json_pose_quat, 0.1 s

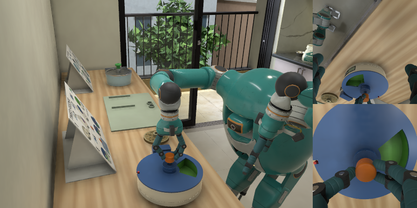R 527 64 130, -2 1 -100, -95 30 2, 25, tips 0 -21 145, 12 20 146, -12 21 146. L 383 308 223, 11 -20 -97, 89 46 1, 126, tips 0 75 145, 12 -74 147, -12 -74 147. Base. Camera 953 772 675, -43 -81 -39, -89 46 1
{"right": {"position": [0.527, 0.064, 0.130], "rotation": [0.003, 0.593, -0.805, -0.008], "gripper": 0.025, "thumb": [0.000, -0.021, 0.145], "index": [0.012, 0.020, 0.146], "middle": [-0.012, 0.021, 0.146]}, "left": {"position": [0.383, 0.308, 0.223], "rotation": [0.101, 0.518, 0.847, -0.057], "gripper": 0.126, "thumb": [0.000, 0.075, 0.145], "index": [0.012, -0.074, 0.147], "middle": [-0.012, -0.074, 0.147]}, "base": [0.000, 0.000, 0.000]}

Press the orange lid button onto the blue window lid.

{"right": {"position": [0.526, 0.064, 0.124], "gripper": 0.010, "thumb": [0.000, -0.004, 0.139], "index": [0.012, 0.006, 0.141], "middle": [-0.012, 0.007, 0.142]}}
